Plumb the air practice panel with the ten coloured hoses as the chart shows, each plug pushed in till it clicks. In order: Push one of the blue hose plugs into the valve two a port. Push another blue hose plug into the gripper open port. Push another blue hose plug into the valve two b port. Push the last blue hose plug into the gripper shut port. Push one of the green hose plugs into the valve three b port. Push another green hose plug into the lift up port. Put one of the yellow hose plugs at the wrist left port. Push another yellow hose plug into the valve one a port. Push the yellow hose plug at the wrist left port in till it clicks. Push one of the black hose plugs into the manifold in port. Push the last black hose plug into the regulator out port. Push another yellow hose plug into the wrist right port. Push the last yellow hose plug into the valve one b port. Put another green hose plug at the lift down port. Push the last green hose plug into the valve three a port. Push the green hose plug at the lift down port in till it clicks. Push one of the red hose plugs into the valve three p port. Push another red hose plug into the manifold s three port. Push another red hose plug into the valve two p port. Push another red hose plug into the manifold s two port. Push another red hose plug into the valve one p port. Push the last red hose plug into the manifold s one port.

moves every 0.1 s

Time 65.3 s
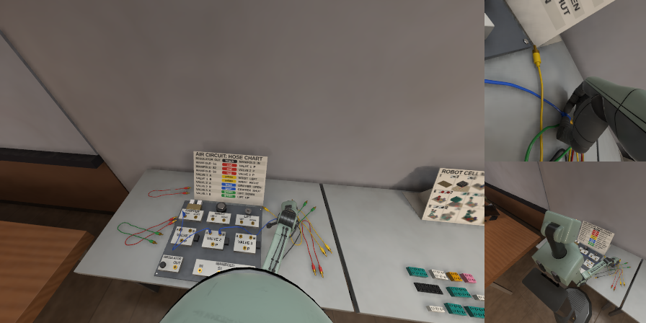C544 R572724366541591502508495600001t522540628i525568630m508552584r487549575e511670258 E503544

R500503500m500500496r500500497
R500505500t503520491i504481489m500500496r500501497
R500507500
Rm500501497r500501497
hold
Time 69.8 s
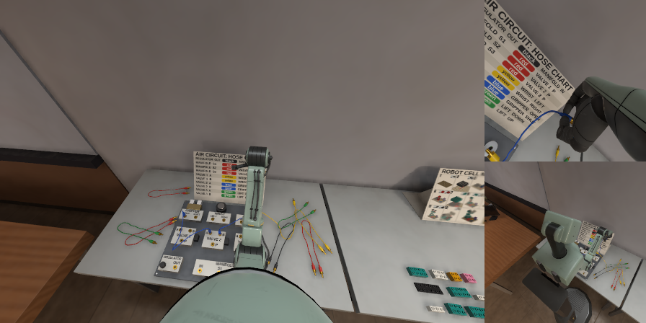C544 R526655388520598502509496600000t523541629i524567632m508554575r487552567e509657294 E503544

hold
hold
hold
hold
hold
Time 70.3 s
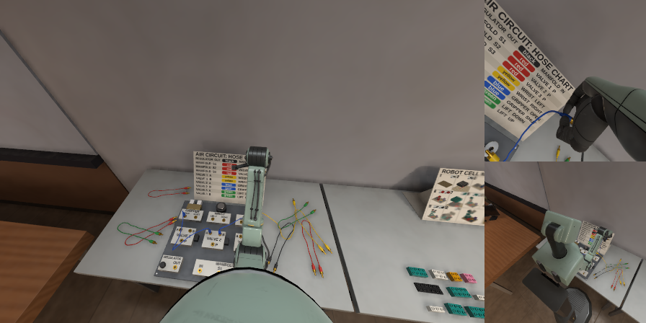C544 R526655388520598502509496600000t523541629i524567632m508554575r487552567e509657294 E503544

hold
hold
hold
hold
hold
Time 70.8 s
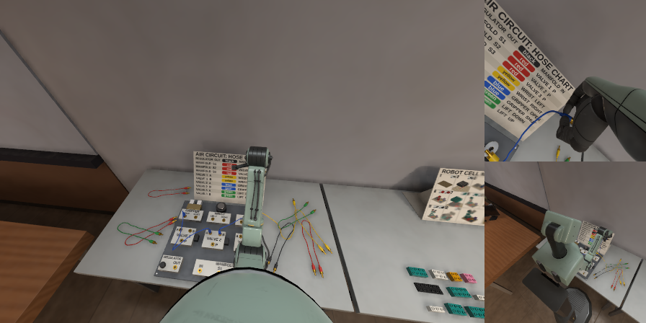C544 R526655388520598502509496600000t523541629i524567632m508554575r487552567e509657294 E503544

hold
hold
hold
hold
hold
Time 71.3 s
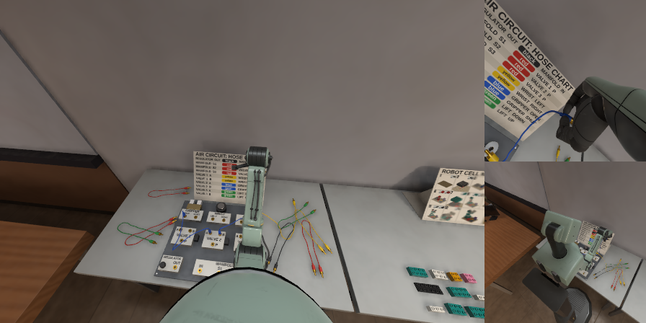C544 R526655388520598502509496600000t523541629i524567632m508554575r487552567e509657294 E503544

hold
hold
hold
Rt500510496
hold
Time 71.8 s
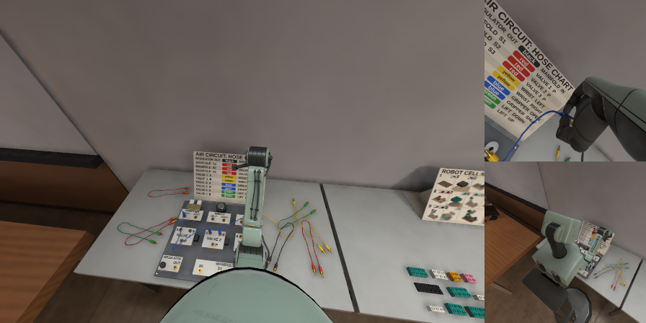C544 R526655388520598502509496600000t523541629i524567632m508554575r487552567e509657294 E503544

hold
hold
hold
R501492496
R504484490
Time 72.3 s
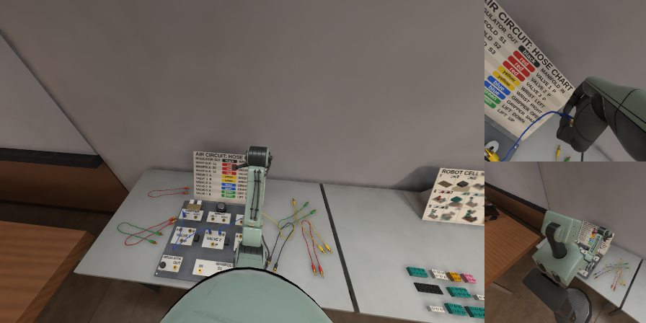C544 R526654387520598502509496600000t522541629i524567632m508554575r487552567e509657294 E503544

R509483480t501510495i502489493
R513487469
R515489458500499501500
R513491453500498503500t501512494i503487492
R494502460501497506500t501514493i503485491
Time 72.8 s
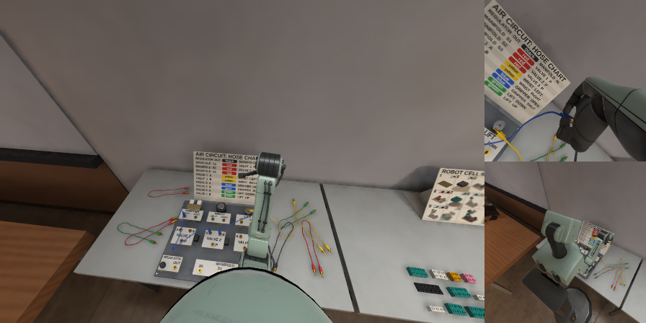C544 R532647369518598504507495600000t522541629i524567632m508554575r487552567e513660287 E503544

R471515473501495509500t502516491i504483489
R457522486502494511500t502518491i502482488
R452524495502494514500t503520489i503480486
R452525499502494518500
R454524500502494520500
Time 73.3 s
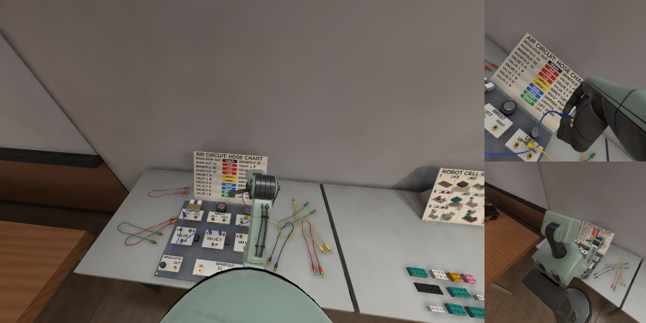C544 R510657362494599509499491600000t522542629i524567632m508554575r487552567e509667270 E503544

R458522499501496521500
R462520499500497521500
R466518500499498519500
R471516501499499516500
R476514501499500513500
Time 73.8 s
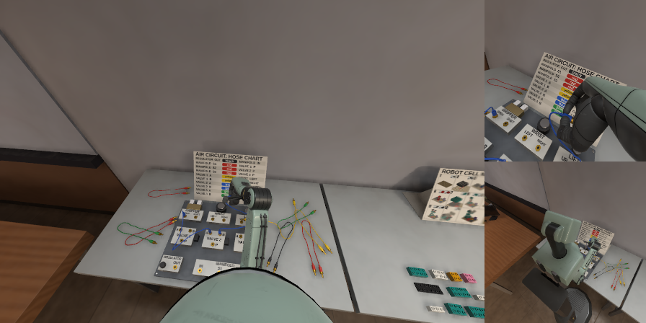C544 R488668362461592507497491600000t522542629i524567632m508554575r487552567e506670259 E503544

R481511500499501511500
R485508500499501509500
R490505500499500506500t503518490i504481487
R495503500t502514493i503485490m500500499
R498501500500500501500t501509495i502489493
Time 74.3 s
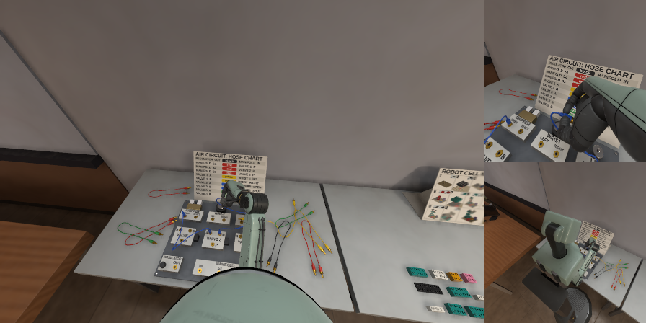C544 R480671362449586506498492600000t522542629i525567632m508554575r487552567e505670255 E503544

Rt501509496
hold
Ri502490494m500500501
hold
hold
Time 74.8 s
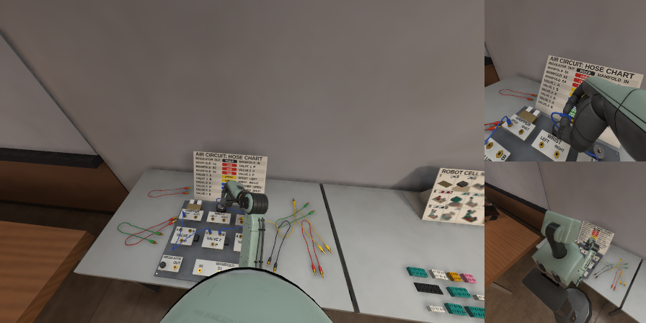C544 R480671362448585506498492600000t522541629i524567632m508554575r487552567e505670255 E503544

hold
hold
hold
hold
R492505500499501504500
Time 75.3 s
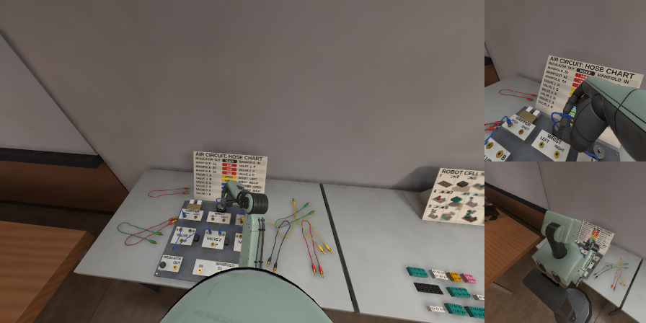C544 R480671362448585506498492600000t522541629i524567632m508554575r487552567e505670255 E503544

R484510500498501508500
R476513500497501511500
R470516501496502514500
R464520501495503515500t501511495i502489493
R459523500495504515500t502513494i503487491
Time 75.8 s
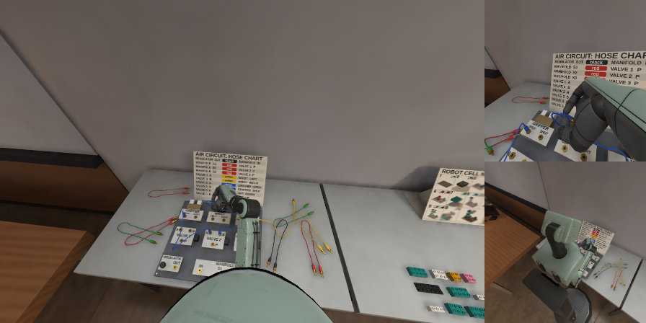C544 R465679362431572502502499600000t522541629i524567632m508554575r487552567e503671250 E503544

R456524500495504513500t502514493i503485490
R456524499496504510500t502516492i503483489
R460523499498503507500t502518491i502482488
R465523500499501504500t503520489i502480486
R472522500
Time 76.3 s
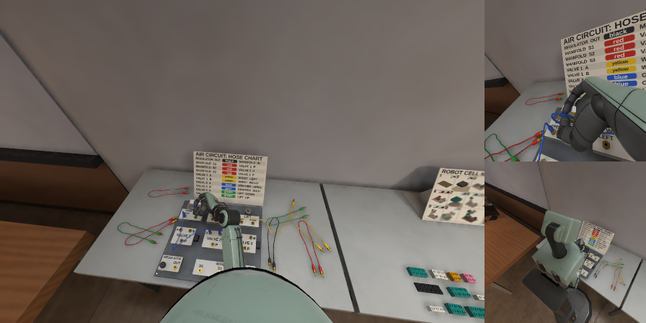C544 R442692362420560501506507600000t522542629i526567632m508554575r487552567e502671247 E503544

R478521500
R487520500
R495518500
R499515500t503518490i504482487
R500511500500501500500t502514493i503485490m500500499
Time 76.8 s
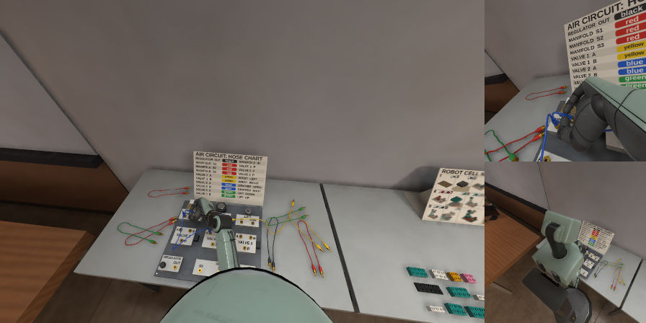C544 R436702362420560501506507600000t522542629i524567632m508554575r487552567e502671247 E503544

R500506500t501509496i502489493
Ri501490493
hold
Rm500500501
hold
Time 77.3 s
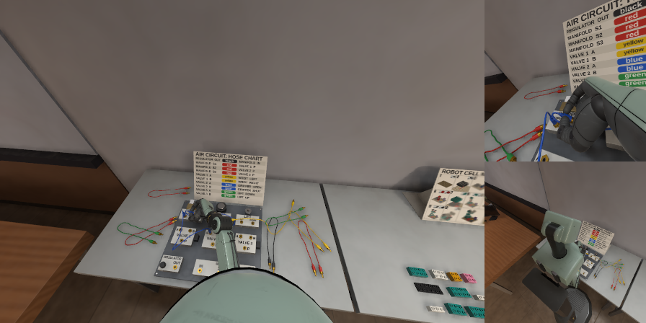C544 R435704362420560502507507600000t522541629i524567632m508554575r487552567e502671247 E503544

hold
hold
hold
hold
hold
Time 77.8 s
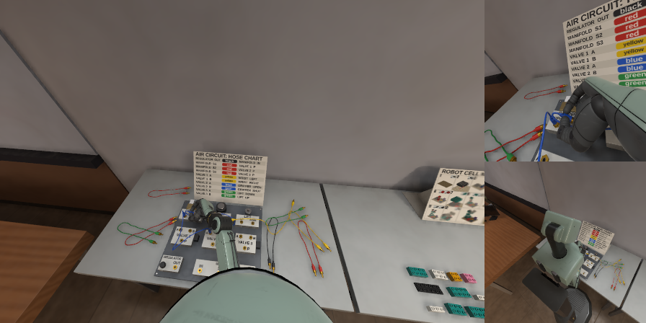C544 R435704362420560502507507600000t522541629i525567631m508554575r487552567e502671247 E503544

hold
hold
hold
hold
hold
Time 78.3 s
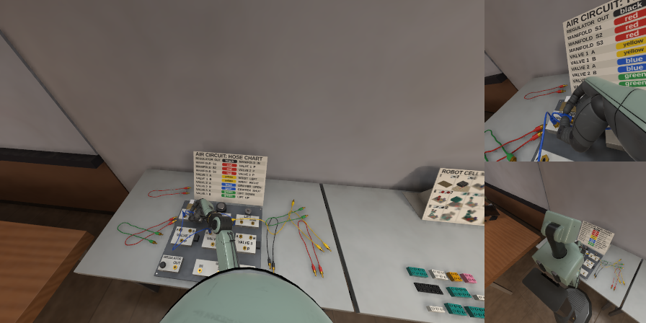C544 R435704362420560502507507600000t522541629i525566631m508554575r487552567e502671247 E503544

hold
R502489500
R505479500500500498500
R517476501500500494500
R531476501500500490500t502512494i502489494
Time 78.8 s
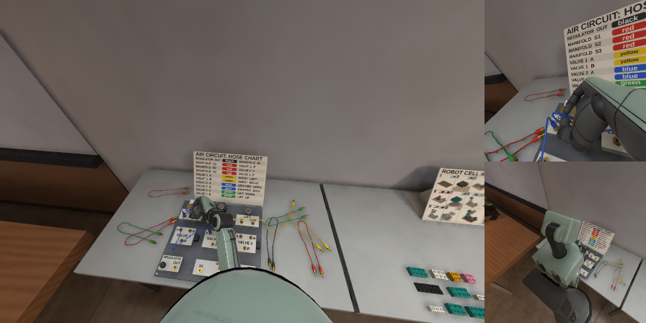C544 R439697362423563502508506600000t522541629i525567631m508554575r487552567e502671247 E503544

R544481502500500486500t502514493i503487492
R554488502500499483500t502516492i503485491
R558494502500499482500t502518491i503483490
R560498502499500481500t503519489i501482488
R560501502499500480500t503520488i502481487
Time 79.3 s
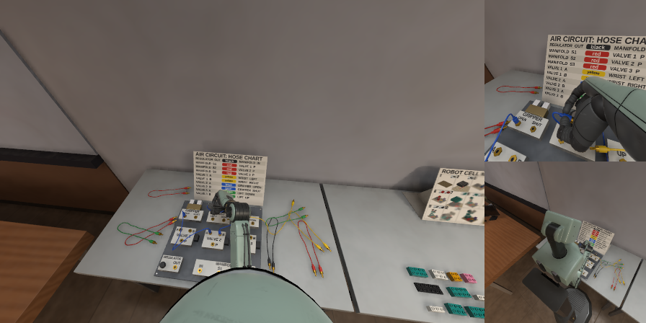C544 R466691363442582502509504600000t522542629i526567632m508554575r487552567e503671249 E503544

R560503502500499480500
R560505503500499480500
R560506503499500481500
R560507502499500481500
R560507502500500480500
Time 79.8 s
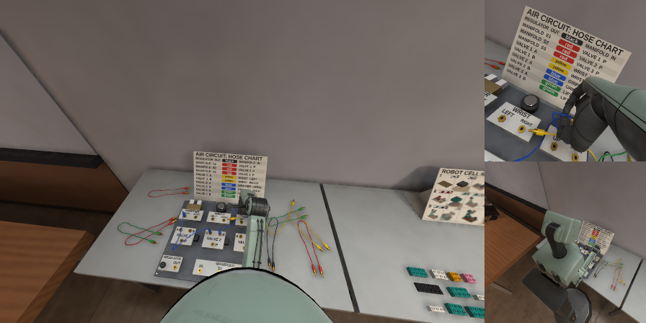C544 R500694364474597502510501600000t522542629i525567632m508554575r487552567e505671254 E503544

R559506502500500480500
R559507502500500480500
R559509502500500481500
R560510502500500481500
R558512502500500482500
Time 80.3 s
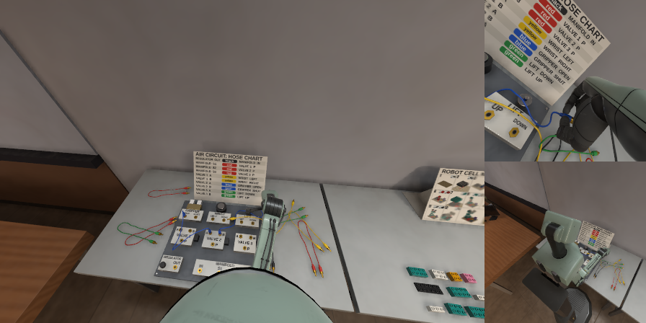C544 R538699365512599502509497600000t522542629i525567632m508554575r487552567e508670256 E503544

R556514502500500483500
R551517502500500484500
R545518502500500486500
R537519501500500489500
R530520501500500492500
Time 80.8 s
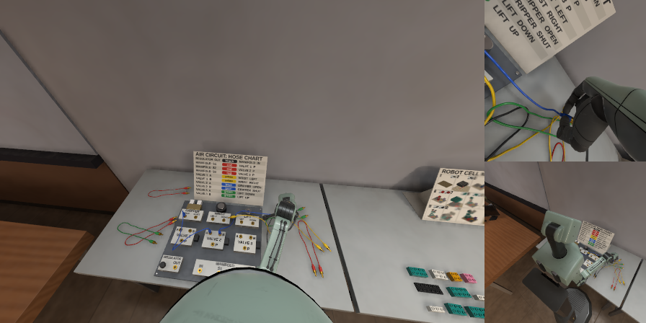C544 R565707366536593501508496600000t522542629i525567632m508554575r487552567e511670258 E503544

R520521500501500495500
R512520500501500497500
R505516500
R501511500t503519489i503482489
Rt502517490i502484490
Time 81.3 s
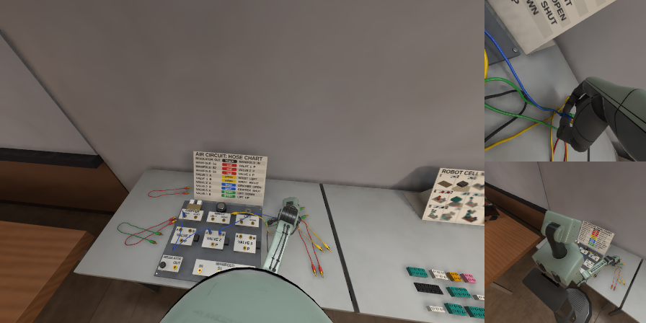C544 R572716366541591501508495600000t522542629i525567632m508554575r487552567e511670258 E503544

Rt502513493i502488493m500500499
R500500500t501510495i501490495
Ri500490494
R500501500t501509495i500491494
R500504500t502507496i501493495m500500501
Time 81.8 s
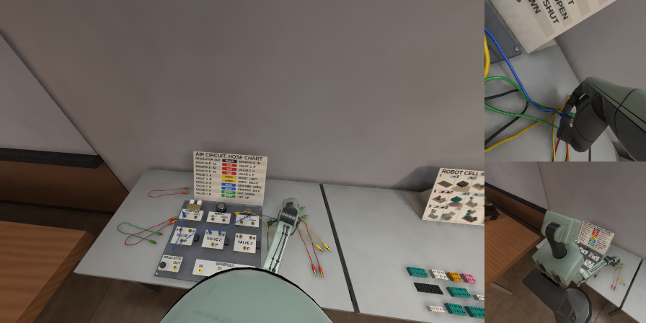C544 R572717366541591502508495600000t522542629i525567632m508554575r487552567e511670258 E503544

R500508500t502506497i501494497
R500510500t501505497i501495497
R500510500i501495498r500500501
R500508500t501504498i501496498m500500501
R499507500r500499502
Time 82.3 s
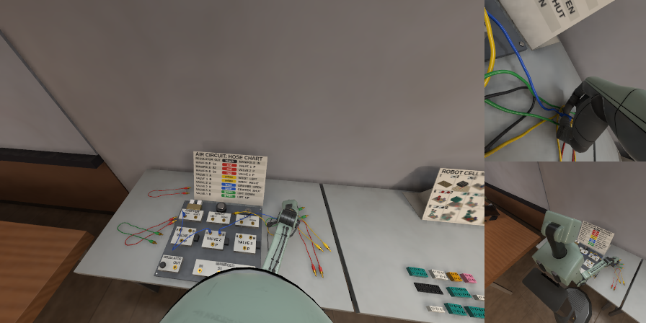C544 R572721366541591502508495600001t522541629i525567632m508554576r487552567e511670258 E503544

R499505500t500502499i500498499r500499500
Rt500499500i499500500m500500499r500500499
Rm500500499
Ri500501500
Rt501499500i500502500
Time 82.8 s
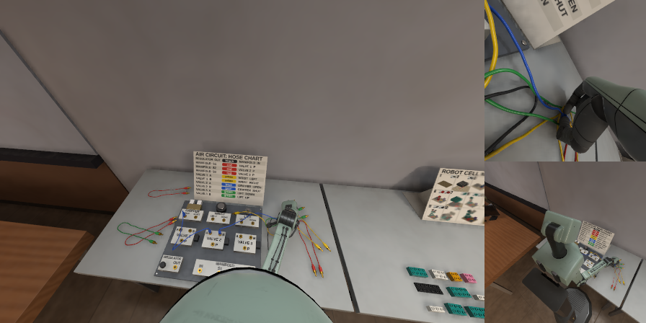C544 R572723366541591502508495600002t522540628i524568632m508554575r487551567e511670258 E503544

Rt501497500i500503500
Rt500492501i499508499m500499503r500499502
Rt500490501i499513499m500498508r500498506
Ri499512499m500498509r500497509
Rt500496500i499506499m500499509r500498508
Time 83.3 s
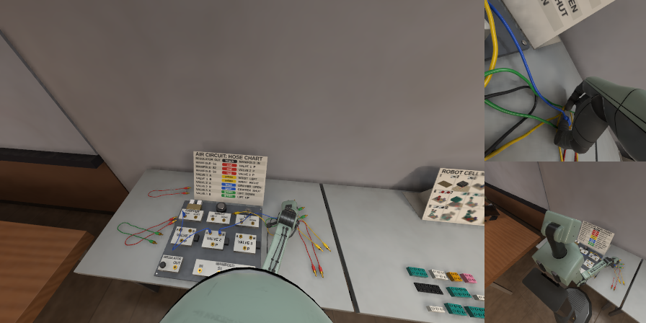C544 R572723366541591502508495600013t522533629i524578631m508552581r487550571e511670258 E503544

Rt500499500i500499500m500500506r500499506
Rt500501500i500497500m500501504r500500504
R500493500t500502500i500497501m500501502
R500484500t501502500
R500486500t501503500i500499500m500500501
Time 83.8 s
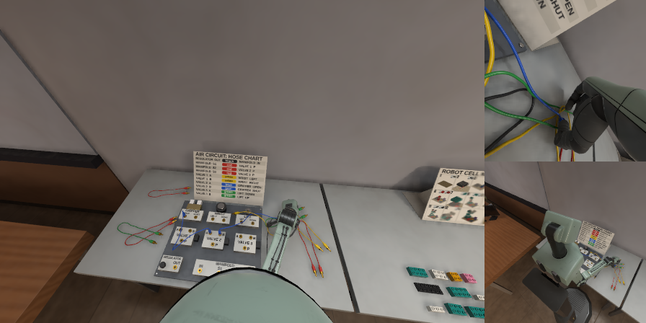C544 R572719366541591502508495600014t522533628i523578631m508553589r487548579e511670258 E503544

Rt500502500
hold
hold
hold
R500497500
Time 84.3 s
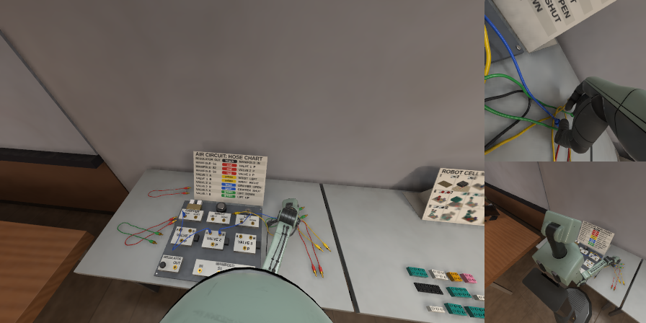C544 R572718366541591502508495600011t522535628i523578630m508553589r487548579e511670258 E503544

R500494500
R500492500
R500490500
R500489500
R500490500
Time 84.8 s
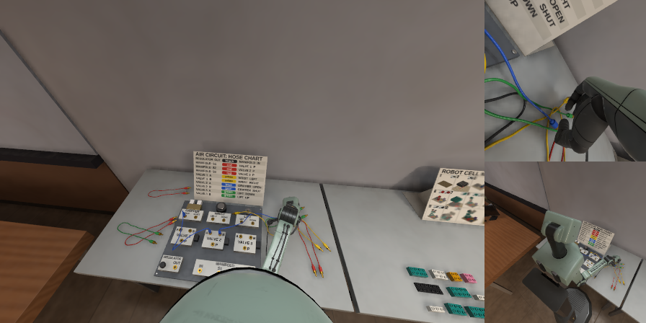C544 R572713366541591502508495600011t522535628i523578630m508553589r487548579e511670258 E503544

R500493500
hold
hold
hold
hold
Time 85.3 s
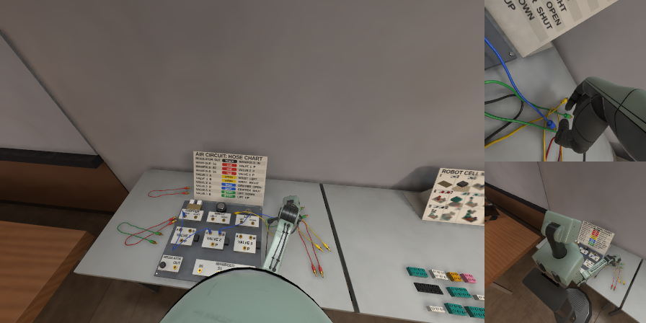C544 R572712366541591502508495600011t522535628i523578630m508553589r487548579e511670258 E503544

hold
hold
hold
hold
hold
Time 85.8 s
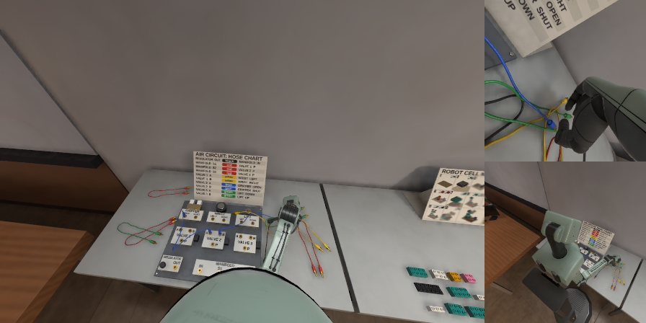C544 R572712366541591502508495600011t522535628i523578630m508553589r487548579e511670259 E503544

hold
hold
hold
hold
hold
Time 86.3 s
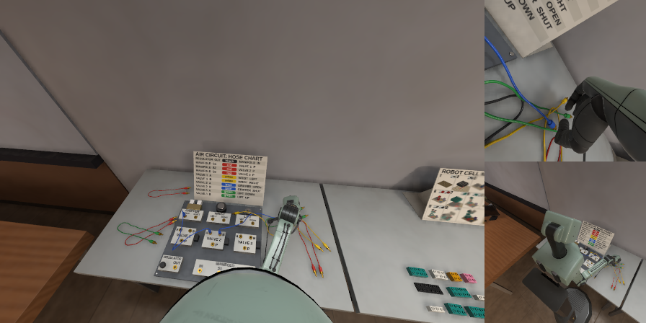C544 R572712366541591502508495600011t522535628i523578630m508553589r487548579e511670258 E503544

hold
hold
hold
hold
hold
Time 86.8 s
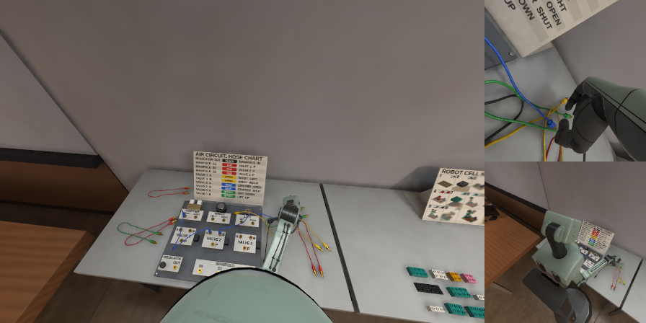C544 R572712366541591502508495600011t522535628i523578630m508553589r487548579e511670259 E503544

hold
hold
hold
hold
hold
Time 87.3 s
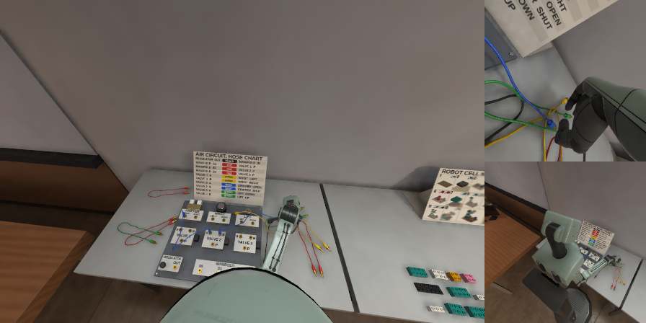C544 R572712366541591502508495600011t522535628i523578630m508553589r487548579e511670259 E503544

hold
hold
hold
hold
hold
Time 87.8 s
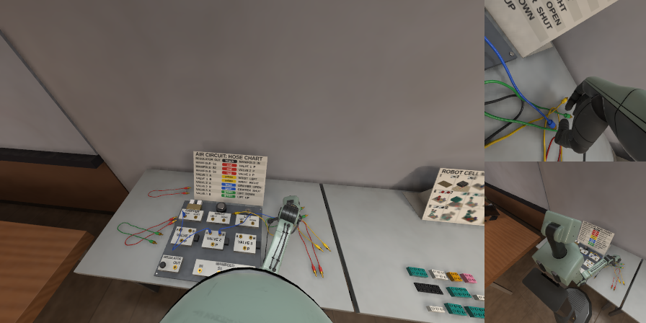C544 R572712366541591502508495600011t522535628i523578630m508553589r487548579e511670259 E503544

hold
hold
hold
hold
hold
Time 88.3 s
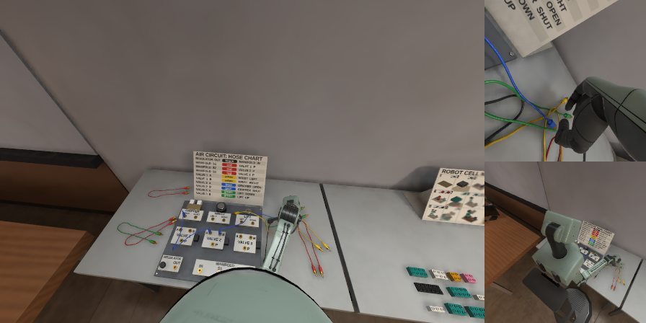C544 R572712366541591502508495600011t522535628i523578630m508553589r487548579e511670259 E503544

hold
hold
hold
hold
hold
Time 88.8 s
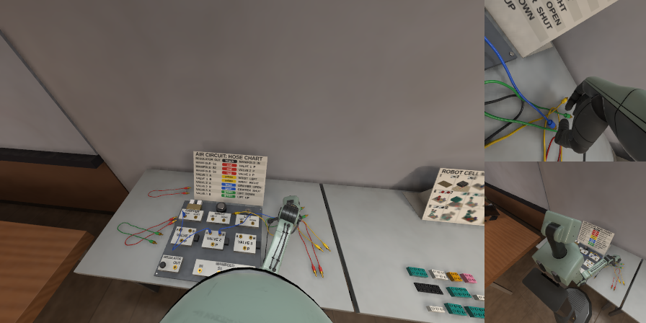C544 R572712366541591502508495600011t522535628i523578630m508553589r487548579e511670259 E503544

hold
hold
hold
hold
hold
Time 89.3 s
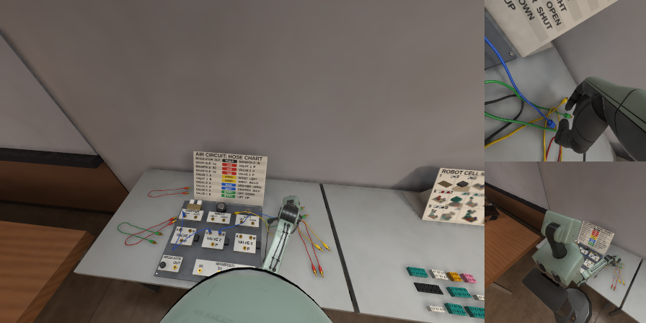C544 R572712366541591502508495600011t522535628i523578630m508553589r487548579e511670259 E503544

hold
hold
hold
hold
hold
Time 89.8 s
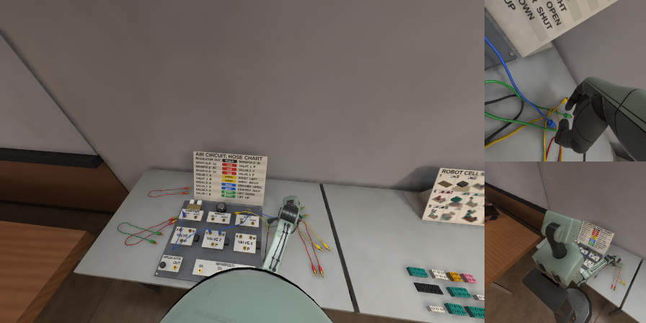C544 R572712366541591502508495600011t522535628i523578630m508553589r487548579e511670259 E503544

hold
hold
hold
R502490498
R504480493
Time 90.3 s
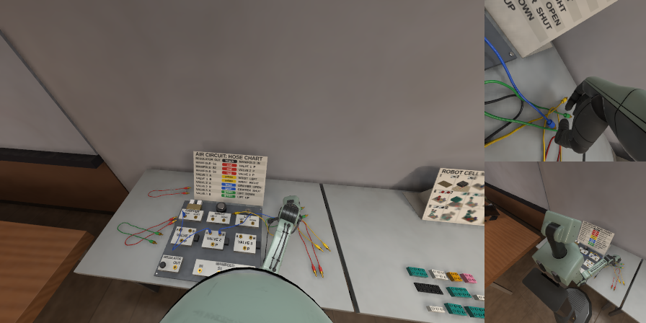C544 R572710366541591502508495600011t522535628i523578630m508553589r487548579e512670258 E503544

R511477482
R518479470
R523478462
R525477457
R525477458
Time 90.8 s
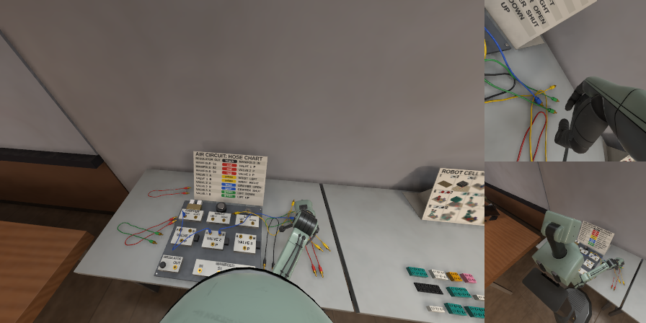C544 R582697349541591502508494600011t522535628i523578630m508553589r487548579e510671252 E503544

R523480462
R520483467
R518485471
R514488477
R511490482
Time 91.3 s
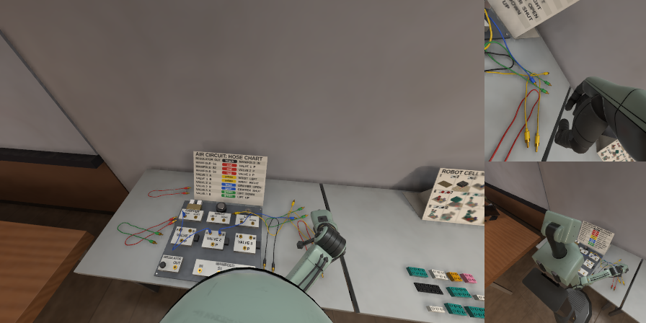C544 R592688332541591503508494600011t522535628i523578630m508553589r487548579e511671249 E503544

R509493487
R506495491
hold
hold
hold
